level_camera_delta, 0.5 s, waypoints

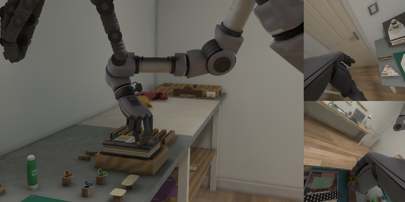R -28 306 1007, 1 100 -2, 65 -2 -76, 16, tips 15 29 124, 22 59 126, 5 61 125, -12 43 56, -28 40 51. L -95 14 399, 0 100 1, 98 0 21, 96, tips 15 12 123, 26 -105 124, 5 -106 125, -16 -106 122, -40 -102 103. Base. Camera 407, 0 18 98, 100 -1 0

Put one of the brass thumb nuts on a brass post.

R500492501500500500485t501517494i499490497m500492496r500499500l500499500 L500500500 B500500500
